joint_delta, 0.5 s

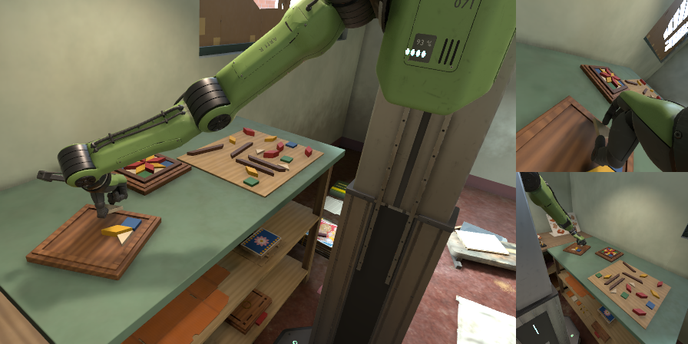R joints 25 37 37 -92 123, 334 -596 56, -6 -3 -100, -85 -52 6, 12, tips 17 27 107, 17 65 108, 6 43 69, -10 41 61. Torso joints 870. Base. Camera 723 82 572, -75 -47 -47, -57 82 9

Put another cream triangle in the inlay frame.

R527496426548510497t500501499i500496499m500500500r500499500 B500500500
